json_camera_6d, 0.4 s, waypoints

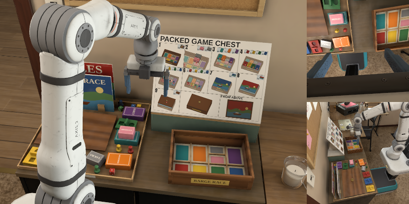R -21 -37 1125, 1 77 64, 99 9 -12, 110. Base. Camera 1007, 0 -77 -64
{"arm": {"position": [-0.021, -0.037, 1.125], "rotation": [0.147, -0.631, 0.762, 0.989, 0.089, -0.117], "gripper": 0.110}, "base": [0.000, 0.000, 0.000]}

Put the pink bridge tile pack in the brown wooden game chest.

{"arm": {"position": [-0.020, 0.006, 1.160], "rotation": [0.147, -0.632, 0.761, 0.989, 0.089, -0.117], "gripper": 0.110}, "base": [0.000, 0.000, -0.001]}
